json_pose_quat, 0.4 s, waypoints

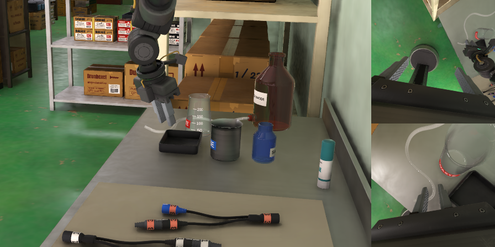R 511 -290 37, 37 5 -93, 12 -99 0, 24. L 453 -64 351, 0 0 -100, 0 -100 0, 110. Camera -239 -1341 429, 58 76 -30, 80 -60 3
{"right": {"position": [0.511, -0.290, 0.037], "rotation": [0.012, -0.980, -0.059, -0.191], "gripper": 0.024}, "left": {"position": [0.453, -0.064, 0.351], "rotation": [0.001, -1.000, 0.000, 0.001], "gripper": 0.110}}

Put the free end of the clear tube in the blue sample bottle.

{"right": {"position": [0.520, -0.288, 0.014], "rotation": [0.013, -0.980, -0.059, -0.192]}, "left": {"position": [0.453, -0.065, 0.352]}}
